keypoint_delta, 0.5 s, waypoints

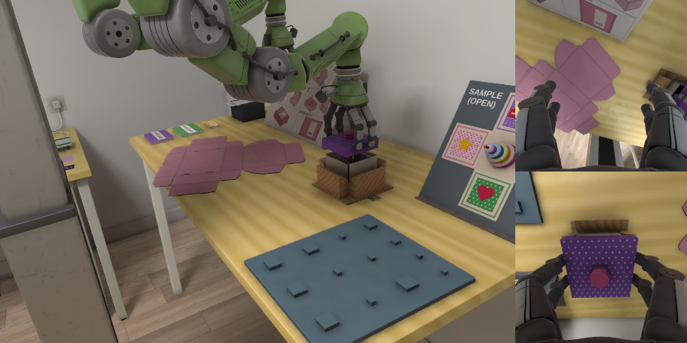R 195 344 955, 0 100 0, -47 0 89, 91, tips 18 -55 147, 18 52 147, -18 52 147, -18 -55 147. L 46 227 1223, 0 100 0, 73 0 -69, 126, tips 18 74 147, 18 -74 147, -18 -74 147, -18 74 147. Base. Camera 476, -4 39 92, 99 10 0

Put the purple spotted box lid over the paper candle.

R487513504512493508527504481t500514500i500479500m500479499r500522500 L500500500500500499501500500 B500500500
